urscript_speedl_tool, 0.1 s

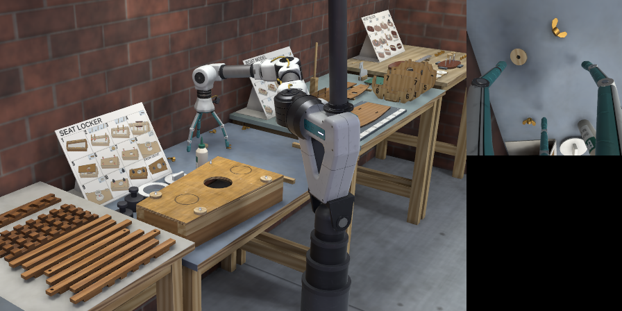R -111 920 2413, 0 100 0, 34 0 -94, 175, tips 0 -97 200, 84 48 200, -83 48 200. Base. Camera 971, 0 37 93, 100 -1 0

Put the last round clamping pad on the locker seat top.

speedl(in_tool([0.043, -0.172, -0.067, 0.00, 0.01, -0.13]), a=5)
rq_move(18)
set_thumb([0.000, 0.045, 0.001])
set_index([-0.040, -0.022, 0.001])
set_middle([0.039, -0.022, 0.001])
set_base([0.000, 0.000, 0.00])
